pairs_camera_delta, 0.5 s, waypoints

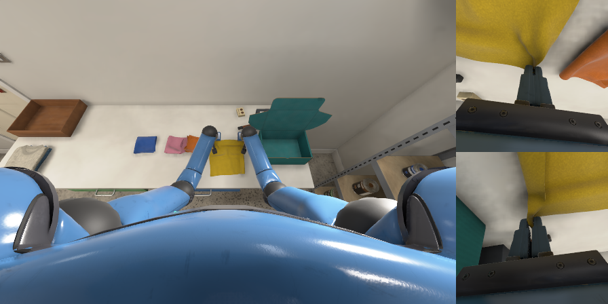R 102 -84 973, -1 3 100, -100 0 -1, 8. L -89 -84 972, 0 4 100, -100 0 0, 2. Base. Head 0 63. Camera 872, 0 -45 -89

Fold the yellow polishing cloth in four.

R: position x=+0 y=-10 z=+27 rotation rx=-4.1 ry=+0.2 rz=-0.1 grip=-4 | L: position x=+0 y=-9 z=+28 rotation rx=-3.8 ry=+0.1 rz=-0.2 grip=-1 | base forward=+0 left=+0 turn_left=+0.0
